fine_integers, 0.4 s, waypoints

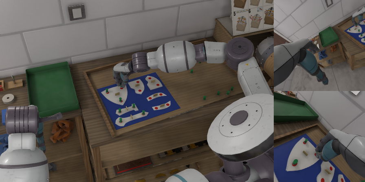R 897 77 52, 4 0 -100, 96 29 4, 3, tips 21 45 153, 34 67 155, 9 71 154. L 561 563 310, 0 0 -100, -100 0 0, 119, tips 21 14 152, 30 -130 154, 6 -130 154. Base. Camera -179 544 1221, 61 -32 -72, -45 -89 1
89683,7707,5230,18582,24971,368,311,2122,4549,15350,3421,6663,15487,880,7135,15427,56095,56280,30971,22214,-22211,-2,11900,2137,1354,15193,2990,-12961,15360,576,-13011,15448,0,0,0

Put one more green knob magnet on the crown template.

89675,7709,3929,18596,25014,343,0,2138,4720,15287,3371,6496,15523,877,7050,15433,56104,56260,30983,22217,-22204,-6,11900,2136,1351,15194,2990,-12957,15361,575,-13008,15449,16,-13,0
